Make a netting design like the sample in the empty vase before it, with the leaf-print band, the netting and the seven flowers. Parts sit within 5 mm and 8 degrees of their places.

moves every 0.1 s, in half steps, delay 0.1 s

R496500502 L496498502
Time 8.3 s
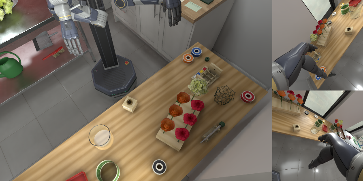C562 R412676416500600500526500404096t515488623i521606624m504606625r487607622l472604602e431684477 L533670454500600500474500596096t515512623i521394624m504394625r487393622l472396602e537684518

hold
Li501500500r500511501l500502501
Li502500500m501500500r500542494l502524507
Lm502500500r502564467l506554496
Li502500500r503552448l507562468
Lr502525456l504538454
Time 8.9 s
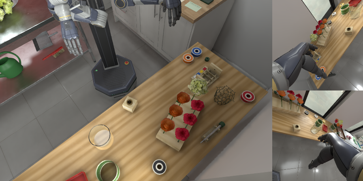C562 R412676416500600500526500404096t515488623i521606624m504606625r487607622l472604602e431684477 L533670454500600500474500596096t515512623i523395624m505394625r488449604l476436606e537684518

Ll502512462
Lr500500495l500500484
Lr500499495l501500495
B502500499
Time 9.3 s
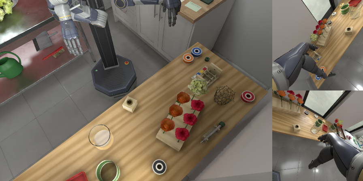C562 R412676416500600500526500404096t515488623i521606624m504606625r487607622l472604602e431684477 L533670454500600500474500596096t515512623i524395624m506394625r490460570l479461561e537683518

B508500496
Ll500500499 B516500491
B523499486
R499502492 B530499482
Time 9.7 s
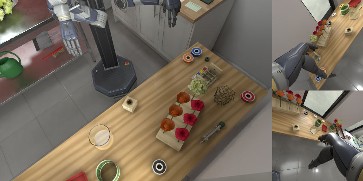C562 R411676413500600500524500403096t515488623i521606624m504606625r487607622l472604602e431684470 L533669448500600500475500597096t515512623i524395624m506394625r490460567l479461560e537684508

B537499479
B543498476
B547498473
B551498471
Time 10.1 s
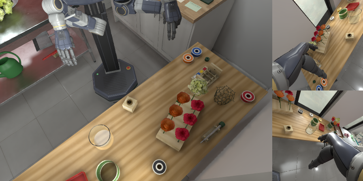C562 R406676395500600500518500402096t515488623i521606624m504606625r487607622l472604602e429684450 L530670422500600500482500598096t515512623i524395624m506394625r490460566l479461560e539684481

B554498469
B556497468
B556497468
B555497468
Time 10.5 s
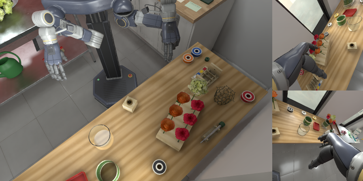C562 R396676369500600500507500400096t515488623i521606624m504606625r487607622l472604602e426684425 L522670382500600500493500600096t515512623i524395624m506394625r490460566l479461560e537683445

B554498469
B552498470
B548498472
B543498475
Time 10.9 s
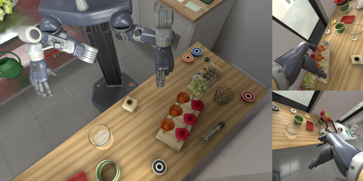C562 R386676351500600500499500400096t515488623i521606624m504606625r487607622l472604602e420684401 L512670353500600500501500600096t515512623i524395624m506394625r490460566l479461560e533683411

B538499478
B532499482
B525499486
R499498506 B517499490
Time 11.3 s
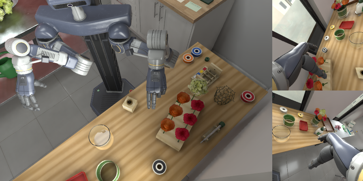C562 R377676337500600500492500400096t515488623i521606624m504606625r487607622l472604602e415684387 L504670331500600501508499600096t515512623i524395624m506394625r490460566l479461560e528683390

B510500494
hold
hold
hold
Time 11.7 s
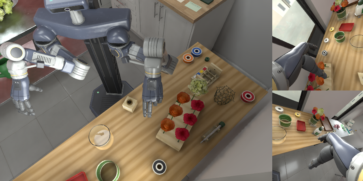C562 R375676334500600500491500400096t515488623i521606624m504606625r487607622l472604602e414684384 L501670327500600500509500600096t515512623i524395624m506394625r490460566l479461560e527683386

hold
L496500496
hold
hold
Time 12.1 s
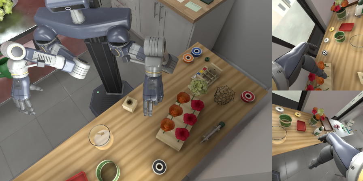C562 R375676334500600500491500400096t515488623i521606624m504606625r487607622l472604602e414684384 L501670327500600501509499600096t515512623i524395624m506394625r490460566l479461560e527683386

hold
R498498504 L483514488t500498501i500504501m500502500e502500504
L464532468t500490501i500514501m500511500e505500508
L450548451t500489501i500514501m500512500e502498504
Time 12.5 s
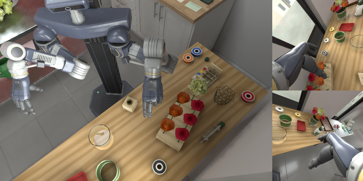C562 R375676334500600500491500400096t515488623i521606624m504606625r487607622l472604602e414684384 L498673323500600500509500600095t515509624i524400626m506397625r490460566l479461560e528683386

L441558442t500487501i500511500m500512500e495500492
L439562440t500488500i500510500m500512500e485512475
L437560440t500488500i500511500m500512500e476520462
L437560438t500488500i500511500m500512500e471524459
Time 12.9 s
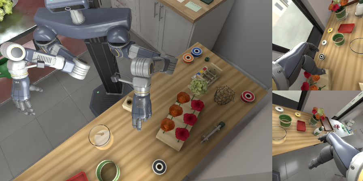C562 R375676334500600500491500400096t515488623i521606624m504606625r487607622l472604602e414684384 L487685311500600501509499600067t515495625i524414626m506411625r490460566l479461560e525685382

L439560438t500488500i500511500m500512500
L439560440t500489500i500512500m500512500
L439562440t500491500i500513500m500512500
L439562438t500491500i500506500m500511500
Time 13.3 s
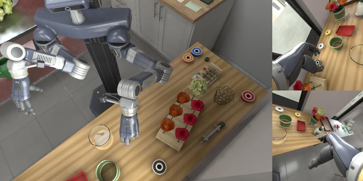C562 R375676334500600500491500400096t515488623i521606624m504606625r487607622l472604602e414684384 L472701295500600501509499600035t515480625i524431626m506428625r490460566l479461560e517691372

L439560438t500490500i500506500m500505500
L439560440t500496500m500504500
L439560440t500496500
L439560440t500497499i500503499m500504499r500500499
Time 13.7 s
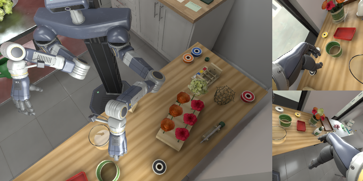C562 R375676334500600500491500400096t515488623i521606624m504606625r487607622l472604602e414684384 L461713283500600501509499600022t515473625i524436626m506435625r490460566l479461560e505696363

L439558440t500498500i500500499m501501500
L446552447
L455544457m500499500
L471530469
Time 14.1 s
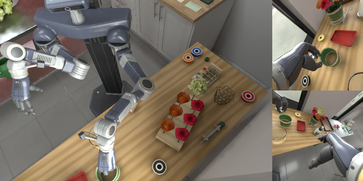C562 R375676334500600500491500400096t515488623i521606624m504606625r487607622l472604602e414684384 L448727268500600501509499600019t515471625i524436625m507436625r490460566l479461560e492699357

L482516484
L491506495
hold
hold
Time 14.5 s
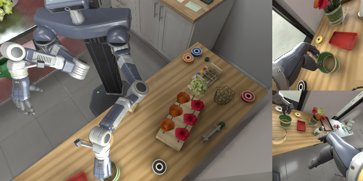C562 R375676334500600500491500400096t515488623i521606624m504606625r487607622l472604602e414684384 L446729266500600500509500600020t515471625i524436625m506436625r490460566l479461560e489699356

hold
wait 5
L496496504
hold
L496496504
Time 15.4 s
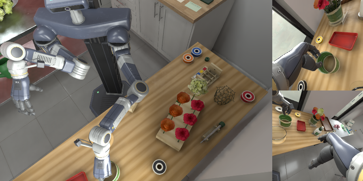C562 R375676334500600500491500400096t515488623i521606624m504606625r487607622l472604602e414684384 L445729266500600500509500600020t515471625i524436625m506436625r490460566l479461560e489699356

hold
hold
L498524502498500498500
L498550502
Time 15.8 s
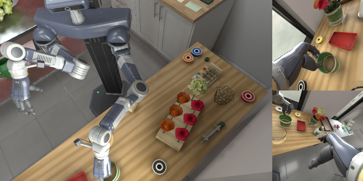C562 R375676334500600500491500400096t515488623i521606624m504606625r487607622l472604602e414684384 L445731266500600500509500600020t515471625i524436625m506436625r490460566l479461560e489701356

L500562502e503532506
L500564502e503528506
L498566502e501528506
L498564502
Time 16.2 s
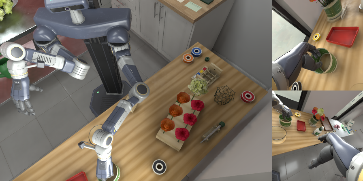C562 R375676334500600500491500400096t515488623i521606624m504606625r487607622l472604602e414684384 L445747266500600500509500600019t515471625i524436625m506436625r490460566l479461560e490707357

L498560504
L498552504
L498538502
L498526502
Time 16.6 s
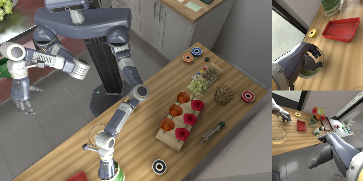C562 R375676334500600500491500400096t515488623i521606624m504606625r487607622l472604602e414684384 L445757266500600499509500600018t515470624i524436625m506436625r490460566l479461560e490713359

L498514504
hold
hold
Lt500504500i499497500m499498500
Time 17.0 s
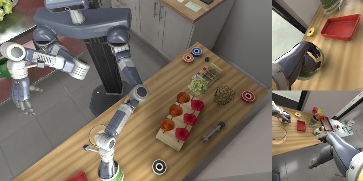C562 R375676334500600500491500400096t515488623i521606624m504606625r487607622l472604602e414684384 L445759266501600500509500600019t515470624i524436625m506436625r490460566l479461560e490714359

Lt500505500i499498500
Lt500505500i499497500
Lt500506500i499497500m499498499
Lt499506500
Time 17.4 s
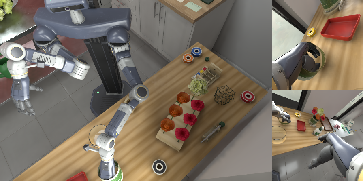C562 R375676334500600500491500400096t515488623i521606624m504606625r487607622l472604602e414684384 L445759266500600500509500600028t515476625i522432625m505434624r490460566l479461560e490714359

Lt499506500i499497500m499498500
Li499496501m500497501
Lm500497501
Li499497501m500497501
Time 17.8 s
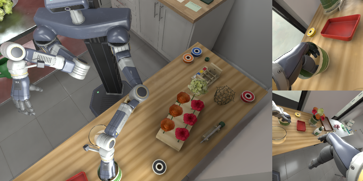C562 R375676334500600500491500400096t515488623i521606624m504606625r487607622l472604602e414684384 L445759266500600500509500600036t514481625i521429626m504431625r490460566l479461560e490714359

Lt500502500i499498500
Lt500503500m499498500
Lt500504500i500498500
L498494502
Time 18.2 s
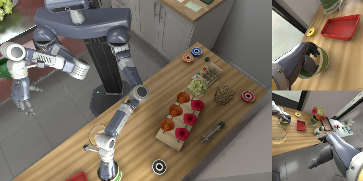C562 R375676334500600500491500400096t515488623i521606624m504606625r487607622l472604602e414684384 L445759266500600500509500600038t514481624i521426626m504430625r490460566l479461560e490714359

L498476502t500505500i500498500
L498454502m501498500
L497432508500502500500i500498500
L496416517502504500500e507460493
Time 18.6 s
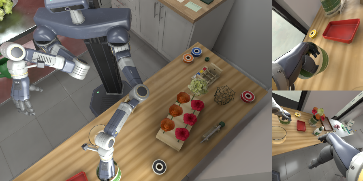C562 R375676334500600500491500400096t515488623i521606624m504606625r487607622l472604602e414684384 L445748267500600500510500599039t514482624i521424626m505431625r490460566l479461560e491711358

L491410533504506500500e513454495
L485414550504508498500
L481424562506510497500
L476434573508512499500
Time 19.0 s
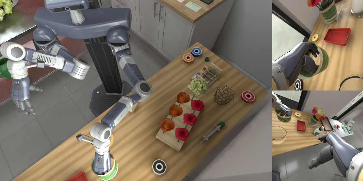C562 R375676334500600500491500400096t515488623i521606624m504606625r487607622l472604602e414684384 L442730278502600503516497599039t514482624i521424626m505431625r490460566l479461560e495703358

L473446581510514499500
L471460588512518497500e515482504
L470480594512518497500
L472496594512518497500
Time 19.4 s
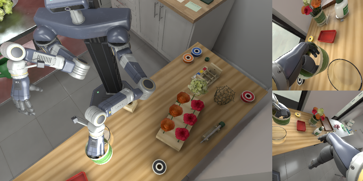C562 R375676334500600500491500400096t515488623i521606624m504606625r487607622l472604602e414684384 L437723295504600509527490596039t514482624i521424626m505431625r490460566l479461560e499700360

L479508585510514499500
L483512570506508499500
L489510549504504500500
L493506529e509502505
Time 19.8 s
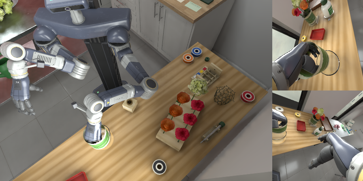C562 R375676334500600500491500400096t515488623i521606624m504606625r487607622l472604602e414684384 L433725310506599513534486593039t514482624i521424626m505431625r490460566l479461560e502703362

L496502515
hold
hold
hold
hold
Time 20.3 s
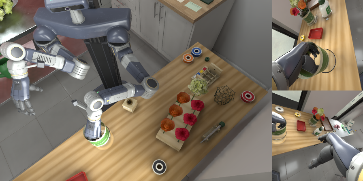C562 R375676334500600500491500400096t515488623i521606624m504606625r487607622l472604602e414684384 L433726311506599514534485593039t514482624i521424626m505431625r490460566l479461560e503703362

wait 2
L496502504506500499500
L495504507512500499500
L491504509518500498500
L489504509520500498500
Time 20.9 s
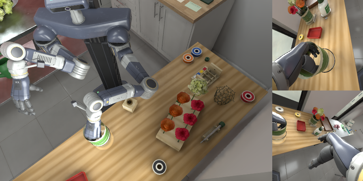C562 R375676334500600500491500400096t515488623i521606624m504606625r487607622l472604602e414684384 L432726313506597522534477591039t514482624i521424626m505431625r490460566l479461560e500702361

L491504509516498498500
L493504507512498499500
L496502504508500499500
L496500504
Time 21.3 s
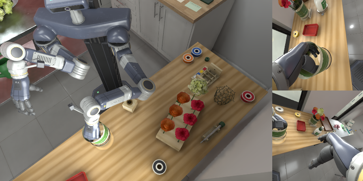C562 R375676334500600500491500400096t515488623i521606624m504606625r487607622l472604602e414684384 L431727314507595532533468589039t514482624i521424626m505431625r490460566l479461560e497702359

L498500504502500500500
hold
hold
hold
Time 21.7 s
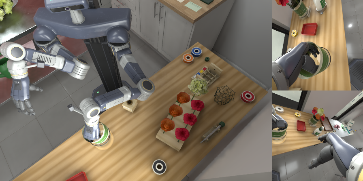C562 R375676334500600500491500400096t515488623i521606624m504606625r487607622l472604602e414684384 L431728314507594533533467588039t514482624i521424626m505431625r490460566l479461560e497702359

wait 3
L498500502
L498504502
L498508502
L498510502
L498510502
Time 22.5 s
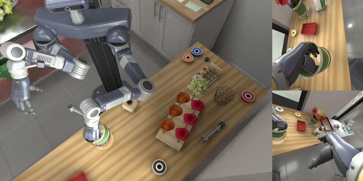C562 R375676334500600500491500400096t515488623i521606624m504606625r487607622l472604602e414684384 L431730314507594533533467588039t514482624i521424626m505431625r490460566l479461560e497703359

L498508502
L498508502
L498508502
L498508500
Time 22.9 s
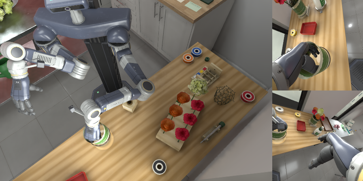C562 R375676334500600500491500400096t515488623i521606624m504606625r487607622l472604602e414684384 L431732314507594533533467588039t514482624i521424626m505431625r490460566l479461560e497704360

L498508498
L496508498498500500500
L496508498496500500500
L498508500494500501500
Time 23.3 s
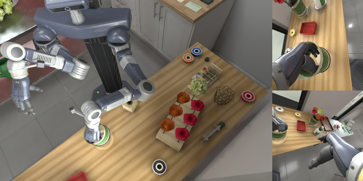C562 R375676334500600500491500400096t515488623i521606624m504606625r487607622l472604602e414684384 L430734313507595531533469589039t514482624i521424626m505431625r490460566l479461560e497706360

L500508504490500503500
L501506506488500503500
L501506508490500503500
L499508508492500503500e515508510
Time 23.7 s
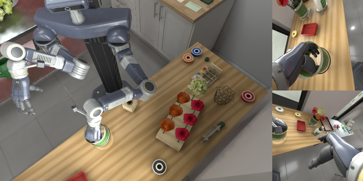C562 R375676334500600500491500400096t515488623i521606624m504606625r487607622l472604602e414684384 L431736314504597524534476591040t514482624i521424626m505431625r490460566l479461560e500709362

L501508506492500505500
L501506506492500503500
L499506506494500503500
hold
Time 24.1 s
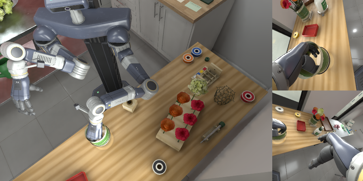C562 R375676334500600500491500400096t515488623i521606624m504606625r487607622l472604602e414684384 L431738314502598519534481592040t514482624i521424626m505431625r490460566l479461560e503711364

L498500502
hold
hold
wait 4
L498514502498500500500
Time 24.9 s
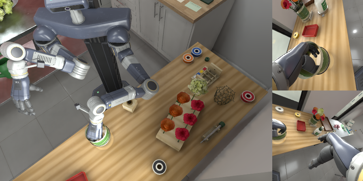C562 R375676334500600500491500400096t515488623i521606624m504606625r487607622l472604602e414684384 L431738314502598519535481592040t514482624i521424626m505431625r490460566l479461560e503711364

L500532502496500502500
L500542502496500504500
L500546502
L498550502
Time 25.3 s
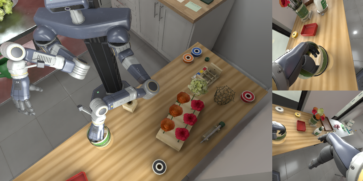C562 R375676334500600500491500400096t515488623i521606624m504606625r487607622l472604602e414684384 L431748314500598518535484592040t514482624i521424626m505431625r490460566l479461560e504717368

L498550502e503522512
L498542502
L500530502
L498520502
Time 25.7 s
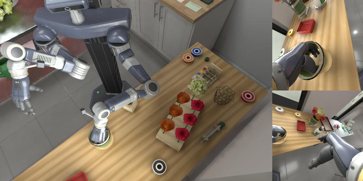C562 R375676334500600500491500400096t515488623i521606624m504606625r487607622l472604602e414684384 L431756314500598518535484592040t514482624i521424626m505431625r490460566l479461560e505722370

L498516502
L498508502
hold
hold
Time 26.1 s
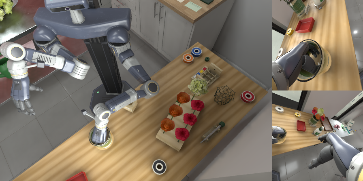C562 R375676334500600500491500400096t515488623i521606624m504606625r487607622l472604602e414684384 L431758314500598518535484592040t514482624i521424626m505431625r490460566l479461560e505723371

Lt501490500i503509500m502504501
Lt501488500i503512500
Li502508499
Lt501495500i500506500m500503500
Lt501498499i500503499m500503499
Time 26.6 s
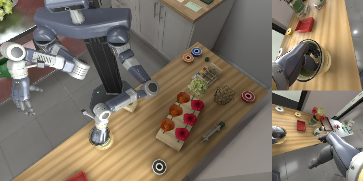C562 R375676334500600500491500400096t515488623i521606624m504606625r487607622l472604602e414684384 L431758314500598518535484592021t515471624i523435626m506436626r490460566l479461560e505723371

Lt501494498i500506499m500505498r500499498l500499498
L498494502t500499500i500501500m500500499r500500501l501500500
L498474502t500501501m500499501r500500501l500500501
L498448502t499503501
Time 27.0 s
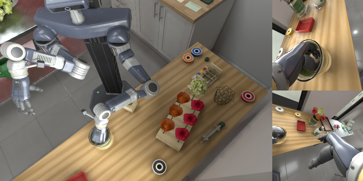C562 R375676334500600500491500400096t515488623i521606624m504606625r487607622l472604602e414684384 L431756314500598518535484592017t515469624i523437625m506437625r490460566l479461559e505722370

L498426502
L498416502e498452478
L498420502e496450478
L498432502e494460483
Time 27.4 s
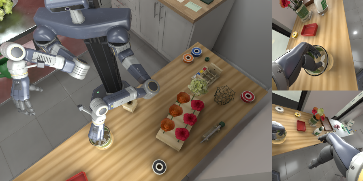C562 R375676334500600500491500400096t515488623i521606624m504606625r487607622l472604602e414684384 L431739314500599517535484592019t515470624i523437626m507437626r490460566l478461560e504713366

L498452502
L498470502
L498486502
hold
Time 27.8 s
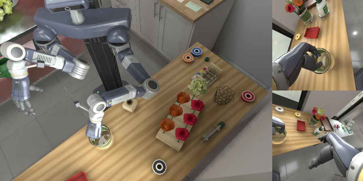C562 R375676334500600500491500400096t515488623i521606624m504606625r487607622l472604602e414684384 L431732314500598517535484592019t515470624i523437626m507437626r490460566l478461560e503709364

hold
hold
hold
L498500502
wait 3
Lt500501500i500497500m500500499
Lt500510502i500487502m499508493
Lt500524502i497474502m499519476
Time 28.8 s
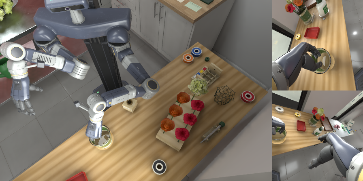C562 R375676334500600500491500400096t515488623i521606624m504606625r487607622l472604602e414684384 L431732314500598517535484592022t515472625i523433626m506438624r490460566l478461560e503709364

Lt501532501i495468500m499520460
Lt501531497i494471496m501511460
Lt500520497i494483496m501502477
Lt499510497i496492497m501500491
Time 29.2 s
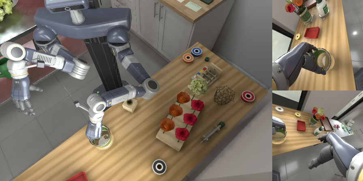C562 R375676334500600500491500400096t515488623i521606624m504606625r487607622l472604602e414684384 L431732314500598517535484592068t515509624i516395624m506457579r490460566l478461560e503709364

Lt499504499m500499495
hold
L513494505t500490501i500506501
L537484508t501484501i500512500
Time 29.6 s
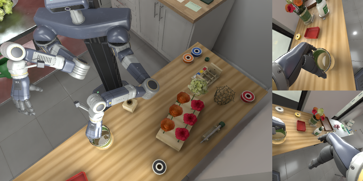C562 R375676334500600500491500400096t515488623i521606624m504606625r487607622l472604602e414684384 L433732314500598517535484592062t515506624i515402626m506456574r490460566l478461560e504709365

L564474513t500487501i500510500
L582466517t500496500i500506499e552492537
L595464520t500498500
L597462520t500495500i500502500r500500499l501500499
